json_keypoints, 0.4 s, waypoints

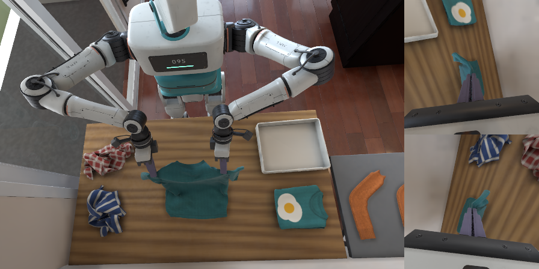R 511 -140 1037, 52 0 -85, -85 -13 -52, 3. L 511 140 1037, 52 0 -86, 85 -14 51, 3. Base. Camera 636 110 1899, -30 -5 -95, 4 100 -7
{"right": {"points": [448.0, -139.5, 1139.4, 520.2, -138.5, 1042.8, 501.0, -141.5, 1031.1]}, "left": {"points": [448.8, 139.8, 1139.4, 520.8, 138.1, 1042.7, 501.3, 141.4, 1030.8]}, "base": [0.0, 0.0, 0.000]}

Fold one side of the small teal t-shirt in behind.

{"right": {"points": [404.6, -138.6, 1099.2, 468.7, -137.8, 997.1, 448.6, -140.9, 987.0]}, "left": {"points": [404.5, 139.9, 1098.8, 467.8, 138.7, 996.4, 450.2, 141.6, 987.4]}, "base": [0.0, -0.1, 0.000]}
